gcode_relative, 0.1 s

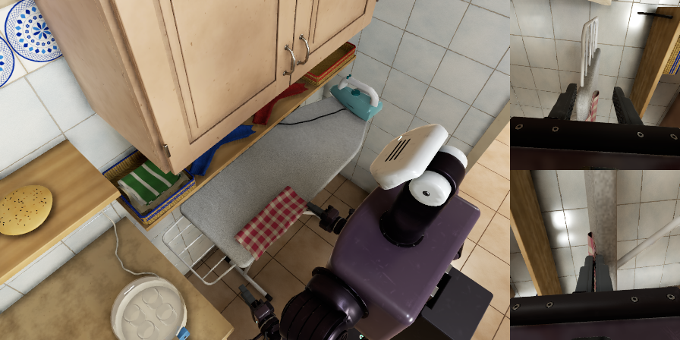R 381 -267 886, 100 0 -9, -9 0 -100, 2. L 338 163 896, 98 -17 -10, 10 -2 99, 50. Base. Camera 41 399 2140, 40 -42 -81, -74 -68 -2

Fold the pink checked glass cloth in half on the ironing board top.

T1 G91 G1 X-0.2 Y0.7 Z-0.3 A0.0 B0.0 C0.0 S0.0
